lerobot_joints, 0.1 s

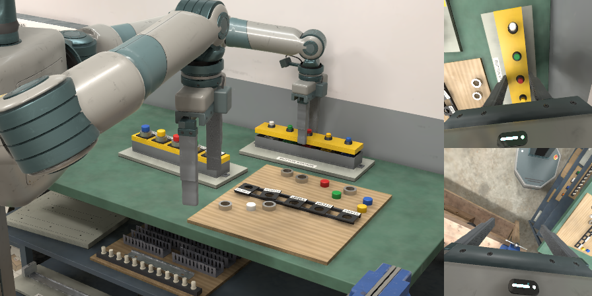R joints 113 39 -87 116 -67 97 -102, 495 -165 311, 0 0 -100, 0 100 0, 128. L joints 84 75 -90 74 90 -84 -19, 548 687 68, -1 0 -100, 30 95 0, 56. Torso joints 712. Base. Camera 807 -1221 820, -24 89 -38, 97 25 0
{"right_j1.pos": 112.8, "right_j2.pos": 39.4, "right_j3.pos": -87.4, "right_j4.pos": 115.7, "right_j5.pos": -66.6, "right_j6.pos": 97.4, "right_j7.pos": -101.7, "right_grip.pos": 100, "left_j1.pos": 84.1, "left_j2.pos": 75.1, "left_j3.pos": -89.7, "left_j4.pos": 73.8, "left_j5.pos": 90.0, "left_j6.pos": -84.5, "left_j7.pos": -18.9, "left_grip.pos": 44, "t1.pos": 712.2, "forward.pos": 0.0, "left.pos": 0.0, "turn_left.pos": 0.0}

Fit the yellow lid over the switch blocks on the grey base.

{"right_j1.pos": 112.8, "right_j2.pos": 39.4, "right_j3.pos": -87.4, "right_j4.pos": 115.7, "right_j5.pos": -66.6, "right_j6.pos": 97.4, "right_j7.pos": -101.7, "right_grip.pos": 100, "left_j1.pos": 82.9, "left_j2.pos": 74.9, "left_j3.pos": -89.8, "left_j4.pos": 73.5, "left_j5.pos": 90.1, "left_j6.pos": -83.1, "left_j7.pos": -18.9, "left_grip.pos": 36, "t1.pos": 712.2, "forward.pos": 0.0, "left.pos": -0.1, "turn_left.pos": 0.0}
